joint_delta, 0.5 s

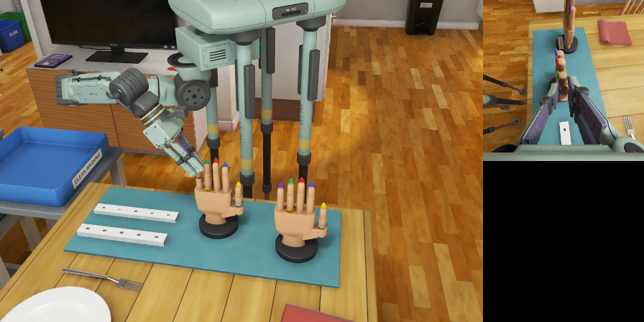R joints 13 98 -66 120 124 -70 157, 377 392 1009, -42 46 -78, 72 69 1, 16. Torso joints 606. Base. Camera 683 1257 1622, -37 -74 -55, -88 47 -3

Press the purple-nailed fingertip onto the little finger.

R502489482510484509497484 B500500500
